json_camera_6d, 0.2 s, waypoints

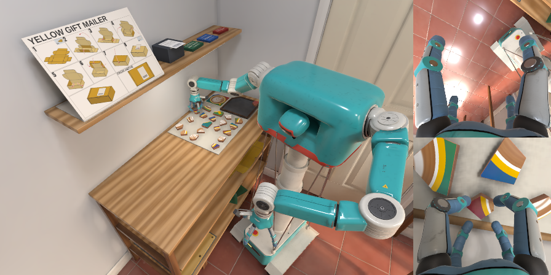R -74 -207 1649, 5 74 67, -91 31 -28, 49, tips 0 -31 123, 31 0 123, 0 31 123, -31 0 124. L 198 347 870, 5 75 66, -63 -49 60, 126, tips 0 73 123, 73 0 123, 0 -73 123, -73 0 123. Base. Camera 1797, -5 -75 -66
{"right": {"position": [-0.074, -0.207, 1.649], "rotation": [0.414, 0.592, -0.691, -0.909, 0.311, -0.278], "gripper": 0.049, "thumb": [0.000, -0.031, 0.123], "index": [0.031, 0.000, 0.123], "middle": [0.000, 0.031, 0.123], "ring": [-0.031, 0.000, 0.124]}, "left": {"position": [0.198, 0.347, 0.870], "rotation": [-0.771, 0.450, -0.450, -0.635, -0.489, 0.598], "gripper": 0.126, "thumb": [0.000, 0.073, 0.123], "index": [0.073, 0.000, 0.123], "middle": [0.000, -0.073, 0.123], "ring": [-0.073, 0.000, 0.123]}, "base": [0.000, 0.000, 0.000]}

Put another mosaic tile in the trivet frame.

{"right": {"position": [-0.072, -0.199, 1.657], "rotation": [0.415, 0.596, -0.688, -0.909, 0.306, -0.283], "gripper": 0.050, "thumb": [0.000, -0.031, 0.123], "index": [0.032, 0.000, 0.123], "middle": [0.000, 0.032, 0.123], "ring": [-0.031, 0.000, 0.124]}, "left": {"position": [0.198, 0.347, 0.870], "rotation": [-0.771, 0.450, -0.450, -0.635, -0.489, 0.598], "gripper": 0.126, "thumb": [0.000, 0.073, 0.123], "index": [0.073, 0.000, 0.123], "middle": [0.000, -0.073, 0.123], "ring": [-0.073, 0.000, 0.123]}, "base": [0.000, 0.000, 0.000]}
